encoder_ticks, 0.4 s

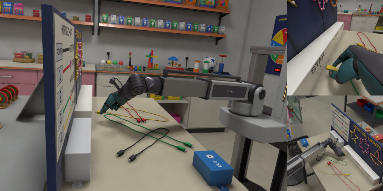R joints -11 94 235 -47 -77 124, 869 17 54, 60 -6 -80, -11 -99 0, 0, tips 17 37 122, 16 62 122, 7 32 73, -8 30 66, -17 31 58. Torso joints 470. Base. Camera 994 972 363, -31 -92 -23, -95 30 7
1919,3123,235,1509,1173,3462,0,17,37,122,16,62,122,7,32,73,-8,30,66,-17,31,58,470,0,0,2048

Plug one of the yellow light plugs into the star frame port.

1926,3124,246,1523,1190,3427,0,17,45,119,17,54,120,7,32,73,-9,30,64,-16,31,60,470,0,0,2048
